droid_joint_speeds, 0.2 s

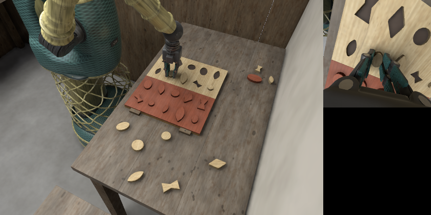R joints 148 10 35 126 -42 -39 140, 541 -16 40, 0 1 -100, 98 20 0, 25. Torso joints 476. Base. Camera 906 -813 852, -29 55 -78, 88 47 0

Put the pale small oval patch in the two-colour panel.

[0.02, -0.01, -0.02, 0.02, 0.03, 0.04, 0.10, 0.99, 0.000, 0.000, 0.000, 0.00]
